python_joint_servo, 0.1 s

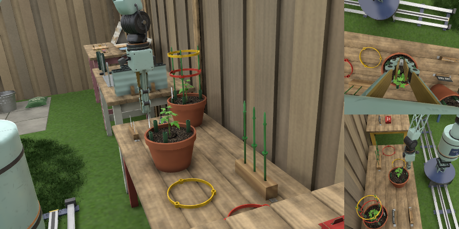R joints 62 40 121 2 19 26, 341 -571 299, 1 0 -100, 100 0 1, 15. Torso joints 149. Base. Camera -845 -318 699, 90 -28 -35, -32 -94 -8
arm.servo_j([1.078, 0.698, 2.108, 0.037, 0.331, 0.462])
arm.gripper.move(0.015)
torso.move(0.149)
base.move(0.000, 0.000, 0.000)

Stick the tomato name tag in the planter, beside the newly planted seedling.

arm.servo_j([1.071, 0.701, 2.102, 0.001, 0.341, 0.503])
arm.gripper.move(0.013)
